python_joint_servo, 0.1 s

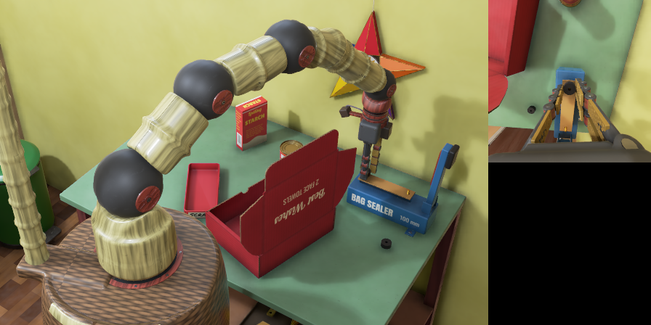R joints 33 57 22 53 0 49 69, 665 -413 113, -1 1 -100, 98 -22 -1, 26. Torso joints 456. Base. Camera -898 -463 1425, 74 19 -64, 24 -97 -1
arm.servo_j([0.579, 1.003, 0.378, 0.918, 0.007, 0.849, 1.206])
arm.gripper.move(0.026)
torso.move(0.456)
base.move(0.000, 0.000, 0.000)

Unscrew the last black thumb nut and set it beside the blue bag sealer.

arm.servo_j([0.580, 0.986, 0.388, 0.933, 0.020, 0.836, 0.663])
arm.gripper.move(0.019)
